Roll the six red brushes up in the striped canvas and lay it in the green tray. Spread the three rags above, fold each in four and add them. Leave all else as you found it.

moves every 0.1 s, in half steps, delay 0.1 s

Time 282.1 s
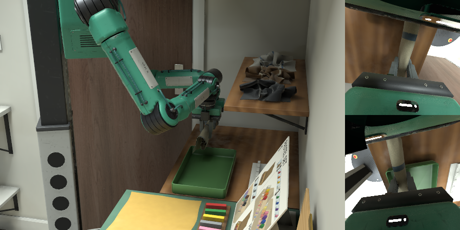C520 R529686678499600499597501475022e485631597 L535688705498600500403498524022e454641747

hold
hold
hold
hold
hold
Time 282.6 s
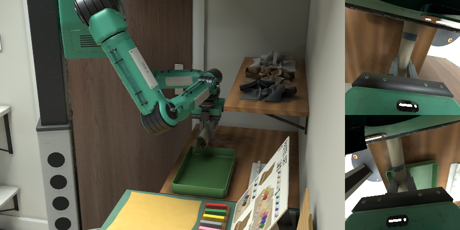C520 R529686678499600499597501475022e485631597 L535688705498600500403498524022e454641747

hold
hold
hold
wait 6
R498498492 L499498489
R496498481 L496498477
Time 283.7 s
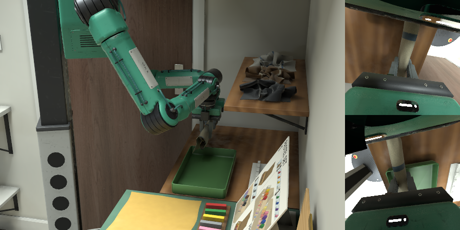C520 R529686678499600499597501475022e485631596 L535688705498600500403498524022e454641746

R493498467 L494496465
R491498457 L492496454
R491498452 L492498449
R491498452 L492498449
R490498455 L491498452
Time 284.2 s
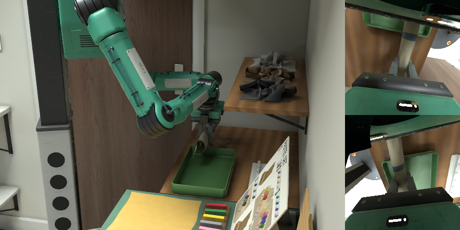C520 R527686667499600500597501476022e482630587 L534688694498600501403498524022e455640740

R492498454 L491498452
R492498454 L490496450
R490498455 L491496452
R493498463 L493498460
R494498473 L495498471499500498500e501496474
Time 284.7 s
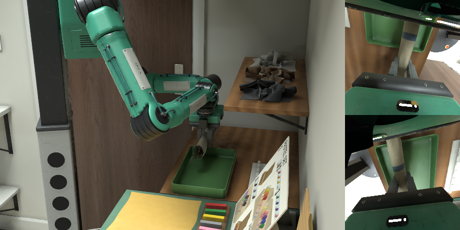C520 R526686655499600500597501476022e478628576 L532688682498600501403498524022e456640733

L497496483
R496498498
hold
hold
R499500503
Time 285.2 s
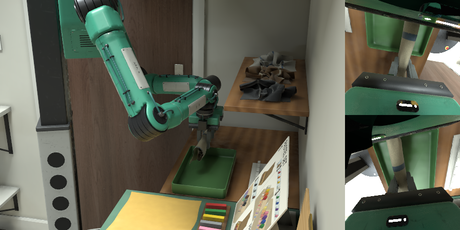C520 R525686653499600499597501475022e477627575 L531688680498600501403498524022e455640731

hold
R499498503
Le516496516
Le535490542
Le550484559
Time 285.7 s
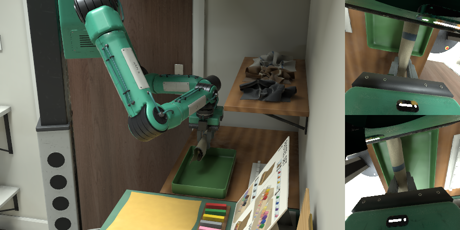C520 R525686653499600500597501475022e477627575 L531688680499600501403499524022e458639735

Le555478561
L499498498e556472558
Le559466554
R498498501 L497498495e556464546
R496498493 L496498489e543472524
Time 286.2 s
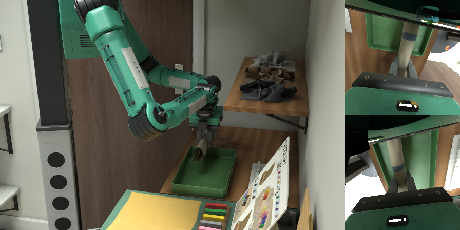C520 R525686653499600499597501475022e477627574 L532688680499600501403499524022e472632750

R495498480 L495498475e529484498
R494498465 L493498460
R492498454 L492498449
R490498450 L490496446
R489498449 L489496444
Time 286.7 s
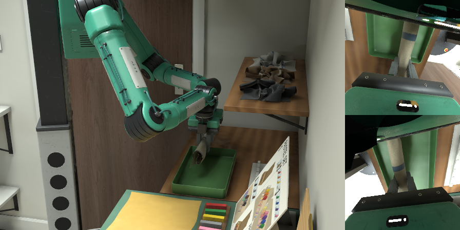C520 R524686644499600499597501476022e474624566 L530688671499600501403498524022e476630745

R492498449 L492498445
R492500449 L492498445
R490500450 L490498446
R491498452 L491498448
R492498461499500498500 L491496457
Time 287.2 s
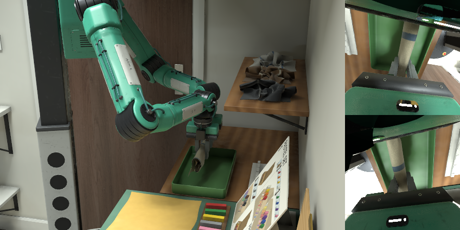C520 R522686630499600499597501476022e469618556 L528689657499600501403499524022e477629733

R493498472 L493496467
R497498486 L495496482
hold
L499498498
hold
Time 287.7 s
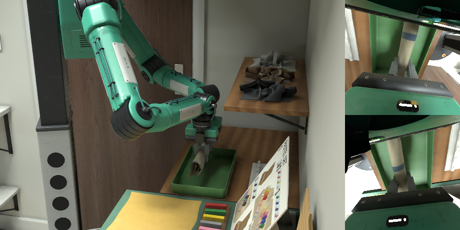C520 R521686626500600499597500475022e467616553 L527689653499600501403499524022e477628730

hold
hold
hold
hold
hold
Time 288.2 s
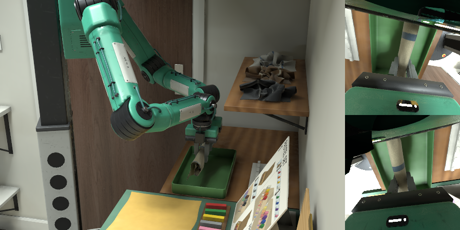C520 R521686626500600499597500475022e467616552 L527689653499600501403499524022e477628730

hold
hold
hold
hold
hold
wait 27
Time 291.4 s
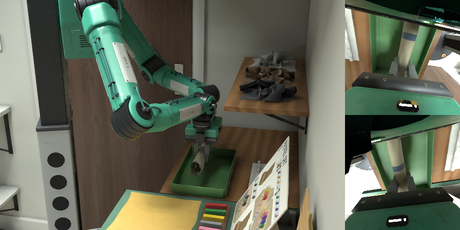C520 R521686626500600499597500475022e467616552 L527689653499600501403499524022e477628730

hold
hold
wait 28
R500502504 L501502497
R502508503 L502506496
R505514501 L505512497
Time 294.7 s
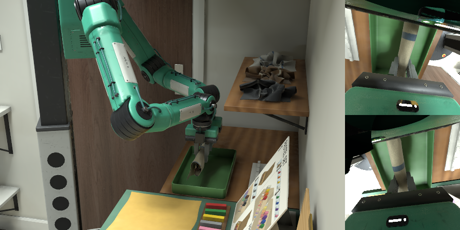C520 R521687626500600499597500475022e467616553 L528689653499600501403499524022e477628729

R507520500 L509516495
R507522500 L509518495
R505522501 L506518494
R499522503 L501520497
R494522506 L495520499
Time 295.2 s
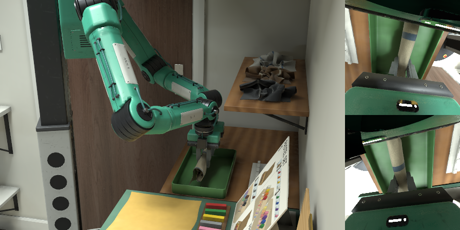C520 R523693625500600499597500475022e467618555 L530695652499600501403498524022e477628727

R488522507 L488520500
R484520509 L487518501
R484518509 L485518502
R484518509 L485518502
R482516508 L481518504
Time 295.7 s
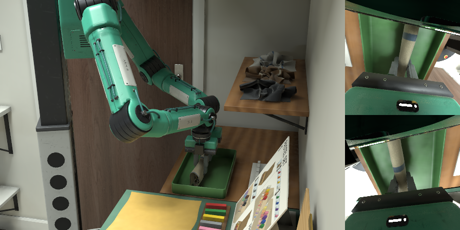C520 R520699626499600499597500476022e465620556 L527700653499600501403499524022e475629727

R479514507 L480514505
R477510508 L478510506
R475510509 L478510506
R474508508 L475508505
R476508507 L476508507
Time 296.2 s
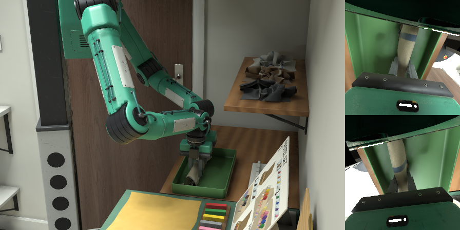C520 R515702627500600499597500475022e462621556 L521704654499600500403499524022e471632730

R479506507 L480506505
R483504507 L484508504
hold
hold
hold
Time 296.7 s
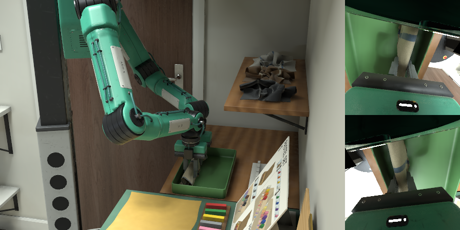C520 R512703628500600499597499475022e461621556 L518704655500600500403500524022e469633731

hold
R497504502
hold
hold
hold
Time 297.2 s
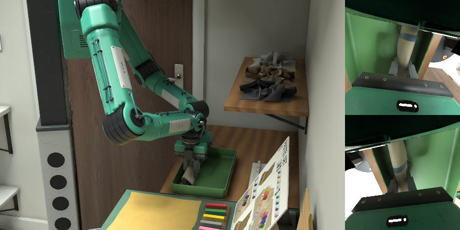C520 R512703628500600499597500475022e461621556 L518704655499600500403499524022e469633731

hold
hold
hold
hold
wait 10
R498500501501500502510 L498502501501500502510
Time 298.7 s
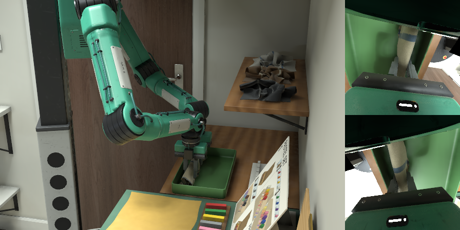C520 R512703628500600499597500475022e461621556 L518705655499600500403499524022e469633731

R500498500 L500500500
hold
R500496500
L499498503
hold
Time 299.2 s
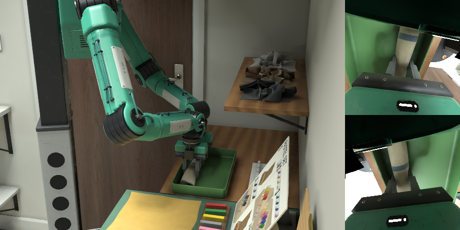C520 R512703628499600500597501475032e461621556 L519705654499600501403498524032e470633731

L498498501
hold
hold
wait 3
L499498505
R498498504
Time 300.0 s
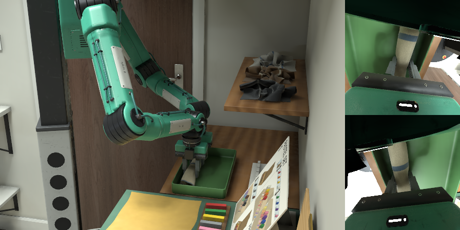C520 R512703628499600500597501475032e461621556 L519705654499600501403498524032e470633731

hold
hold
hold
R500498500499500498512 L500498500500500500512
R504498500 L503498501
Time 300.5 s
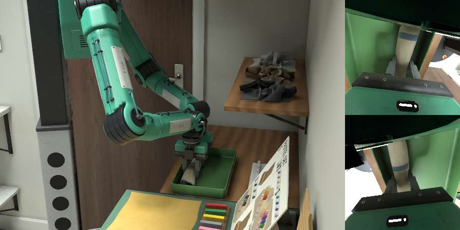C520 R512703629500600499597500475035e461621556 L519705655498600501403498524033e470633731

R504498500 L504498500
R504498500 L504500500
hold
hold
hold
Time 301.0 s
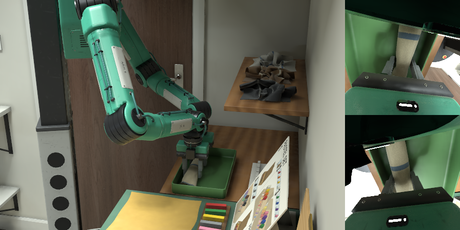C520 R513703628500600499597500475044e462621556 L520705654498600501403498524044e471632730

hold
R498494501 L498492501
R498488501 L498486501
R498480501 L499480503
R498476501 L498476504
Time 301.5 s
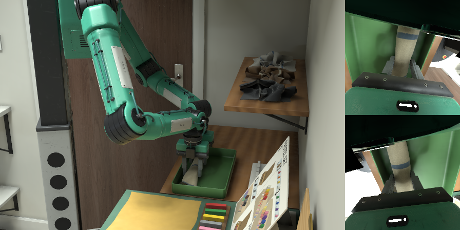C520 R513701628500600499597500475044e462621555 L520703654498600501403498524044e471632731

R499472503 L498472501
R498472504 L498472501
R497472502 L498472501
R497470502 L497470502
R494460501 L495460503
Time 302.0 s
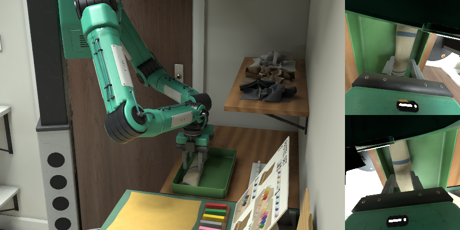C520 R513694628500600499597500475044e463619554 L520695654499600501403498524044e472632732

R492454502 L493454504
R493458504 L493460504
R495468503 L492470502
R497482502 L494482501
hold
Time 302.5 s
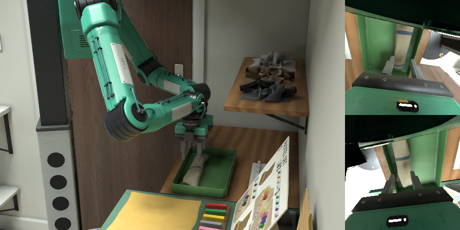C520 R512685628500600499597500475044e463616551 L519687655498600501403498524044e472632734

hold
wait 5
R493470500504502500492
R487442498508504498500
R484430496510504497494
R484432496510506497500
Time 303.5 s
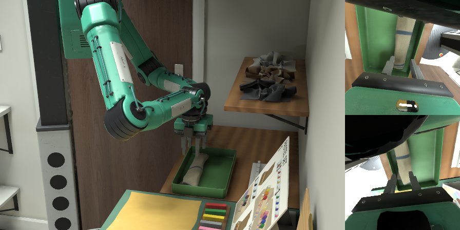C520 R511678628501600503596500474030e462612547 L519687655498600501403498524044e472632734

R485432497510506497500
R486436499510504497500
R491458500
R496484500
R498496501500502500500
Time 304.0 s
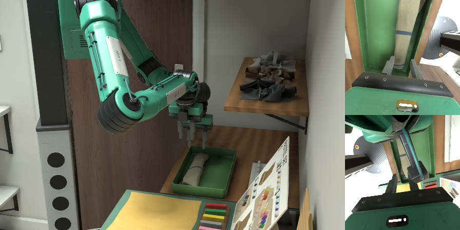C520 R508664627503599510595500470030e460606541 L519687655498600501403498524044e472632734

hold
hold
hold
L501496506499498498500
L509492516497492495500e507498517
L519484529498482492500e509496532
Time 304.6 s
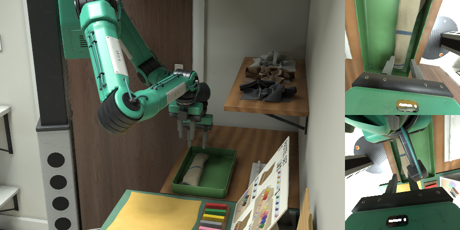C520 R508664627503599510595500469030e460606541 L519686655499600500403499523044e473632736

L528476544496472489500e511494544
L536464555493464483500e511492560
L542454570491456480500e513490575
L543442579488450479500e512486585
L543430588484446477500e511478595
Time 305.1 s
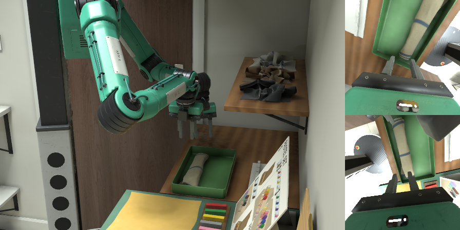C520 R508664627503599510595500469030e460606541 L528678669514599497401513492044e475630753

L539420593481442474500e507470604
L531410595478442473500e504464608
L522400596473442474500e499458611
L511396593469442474500e494454610
L500498500497500499500
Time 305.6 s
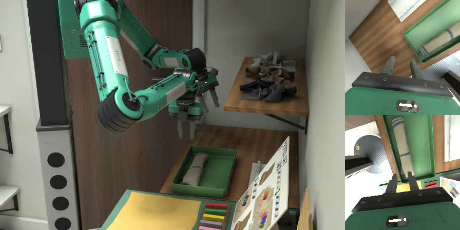C520 R508664626503599510595500469030e460606541 L536661686534594493417526451044e476624773

R500498509
hold
L498496501500500500500
hold
L497496499
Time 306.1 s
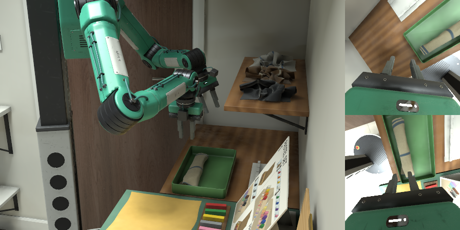C520 R508664627503599510595500469030e460606541 L536660687534594492417526451044e475624772

Le474526478
L498498501e448548458
Le436554444
L497498499499498498500e438550441
L498498501e438544436
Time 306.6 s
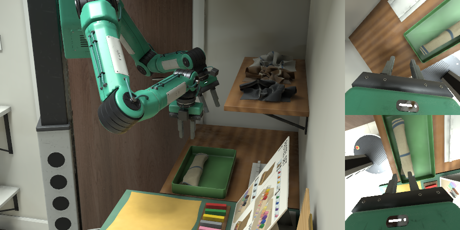C520 R508664627503599510595500469030e460606541 L536660687534594492417526451044e464634762

Le440538431
Le442532427
L498500504e455524441
Le478510469
hold
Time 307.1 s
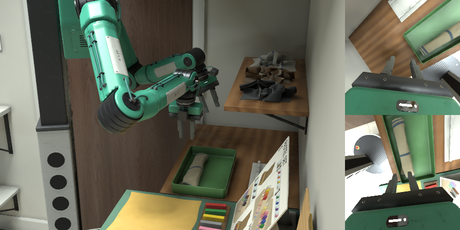C520 R508664627503599510595500469030e460606541 L536660687534594491417526451044e451641747

hold
R498496504500500500497 L498498504500500500492
R500484512503502498500 L497488511496498500500
R503472521505502497500 L498476520491494500492
R505456534510504497500 L497464532485488502492
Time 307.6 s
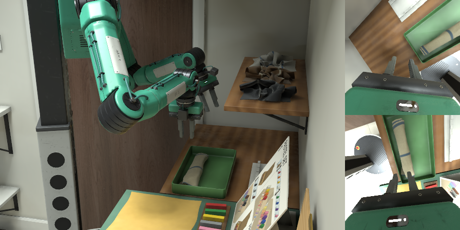C520 R508662628504599512595500469027e461606541 L536659688534594490417525449031e450641748

R509442543511506496500 L498454540480486502500
R510434550513506495500 L496450546478484501500
R510436550513506495500 L496450546478484501500
R509436548513506495500 L498448545478484501500
R511436547515506494500 L500446544478486501500
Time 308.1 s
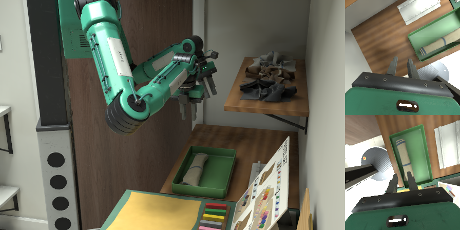C520 R511647640509597522593500464027e466610546 L536647698535591478425513435028e447642751

R513436548515506494500 L503448542478484501500
R516436548513506495500 L505446541478484501500
R521436548513506495500 L511446540483482498500
R524436546513506495500 L517444541489480493500e511498491
R528438544512504493500 L521444536493480488500
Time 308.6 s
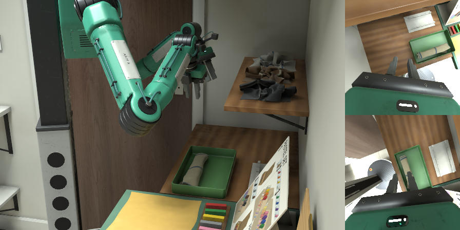C520 R516630652515593533591500459027e476614555 L538633709540586467436500423028e447642751

R530438540512504493500 L523442535493478488500
R530440540512506493500 L526442533494478490500
R533438541512506493500 L528440532494478490500
R534438543512506493500 L528442532493478488500
R532440539513504495500e541504548 L526444533493480488500
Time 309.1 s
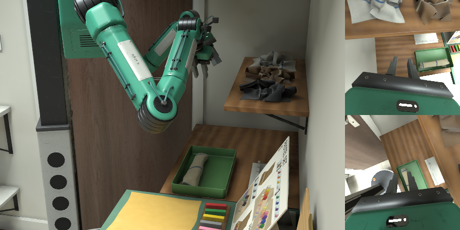C520 R525614662522588542589499454027e488615566 L546618718554579472452501412028e454640749

R523452533511504496500 L520454528495484491500
R516464523509504495500 L514464520496488493500
R508480514 L506482510
L499492503499498498500
hold
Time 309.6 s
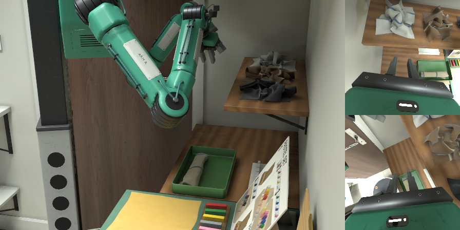C520 R530605669526584548587500452027e493616573 L550609723562575475462500407028e458639749

hold
hold
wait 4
R509498511 L508498507501498502500
R523496524 L521498513502496503500
R540496542498502501500 L535498521501494506500
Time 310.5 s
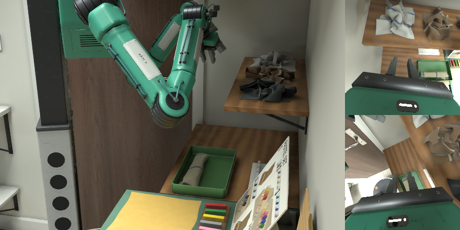C520 R531605670527584548588500452027e495615575 L551609724562575476463501407028e460638749

R552496551 L545498527502494508500
R556494558500502500500 L549498530503492510500
R555494556500502500500 L549496530503492510500
R554494554 L545496527502492508500
R555498552500504500500 L543498524504494507500e541474499
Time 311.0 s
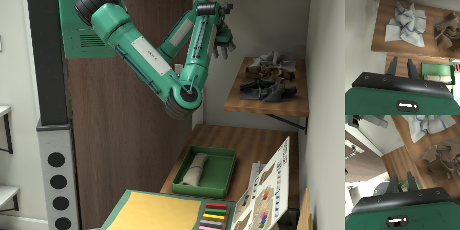C520 R546604684526585547587500450027e506613590 L564609731557580482469500405028e472632751

R555504552498504501500 L542502522505494509500
R557508548 L543504519503494510500
R560514544497502499500 L541508516502496508500
R559520542 L537510513502496508500
R559520542498502501500 L534512511502496508500
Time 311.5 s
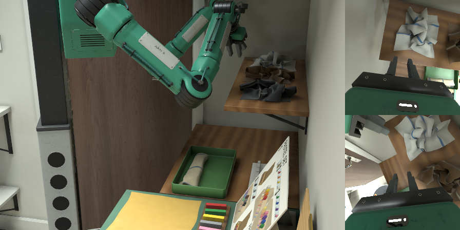C520 R562607697527586544586500448027e513609603 L576611736550585486474500404028e481625752

R557520539498502501500 L533510509502498508500
R548516532 L527508507503498505500
R533512522 L517506506502498503500
R516504512500500500500 L505502501
hold
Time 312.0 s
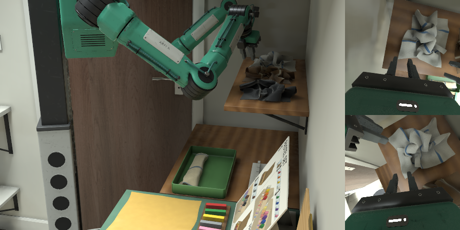C520 R575612705526586543585500448027e517606611 L584614738546588489476500403028e485622752

hold
L497498499
hold
hold
R499500498
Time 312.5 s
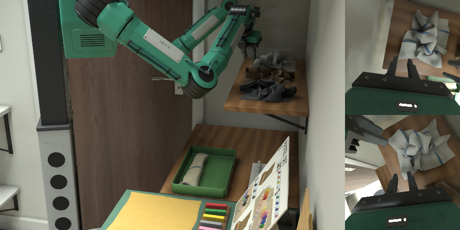C520 R575612706526586543585500448027e517606611 L583614738546588489476500403028e485622752

L499496498
hold
hold
hold
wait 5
R502500499500498500500 L501502497
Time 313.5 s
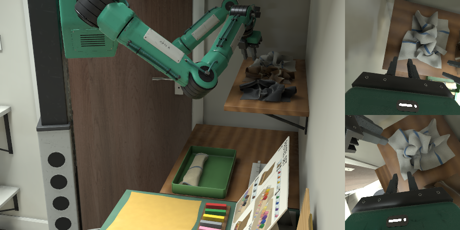C520 R575612705526586543585500448027e517606611 L584613738546588489476501403028e486621752

R505504501500496500500 L504506495
R511510503499492498500 L509508492
R512512505499490498500 L511510491
R514512504500490500500 L513510490
R514512504500490500500 L513512490
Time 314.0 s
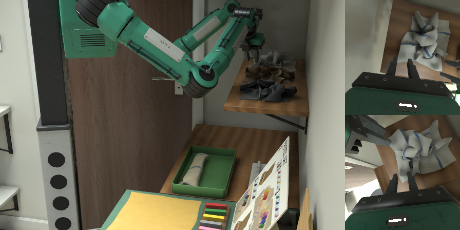C520 R578615706523587544589500453027e517605612 L587616736546588489476501403028e486621751

R512512505500488500500 L513510490
R509512504500490500500 L509512492
R506512503 L505510497
R501510502502498499500 L501508497
R498508501 L497506499
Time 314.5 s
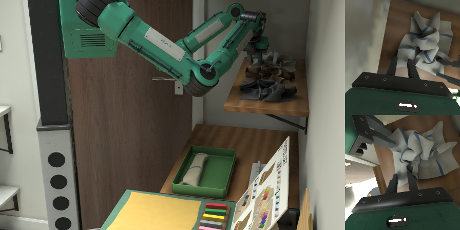C520 R581619707520586546591500460027e518605612 L589620735546588489476501403028e486621750

R497506499 L497508499
R497506499 L497506499
R497504499 L497504499
hold
hold
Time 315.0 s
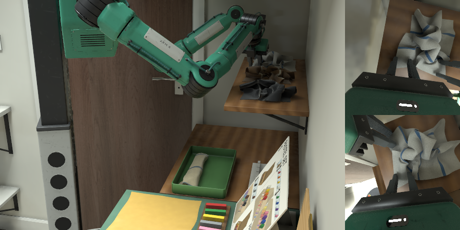C520 R581620707520586546591500460027e517605612 L589621735546588489476501403028e486622750

R497500499
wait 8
L497500499
L497502499
R497502499 L496502498
L498504497
hold
hold
R497502499498500501492 L499504498500500500492
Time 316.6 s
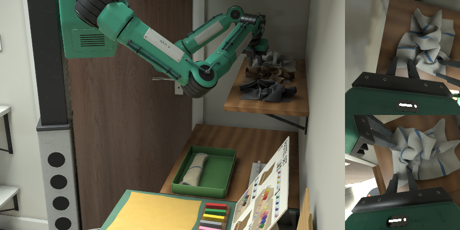C520 R581620707521586546591500460027e517606612 L589621735546588489476501403028e486622750

hold
R499502498500500500492 L497504499501500502492
hold
R498502501500500500494 L498504501498500501495
R498502501
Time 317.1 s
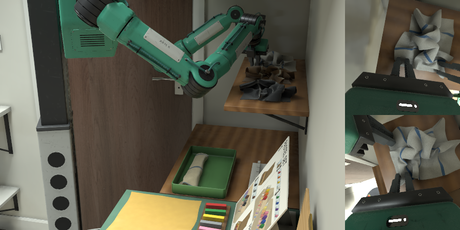C520 R581620707521586546591500460008e517606612 L589621734546588489476501403010e486622750

R498502501498500501497 L498504501500500500496
hold
R498502501500500500497
hold
L497504499501500502497
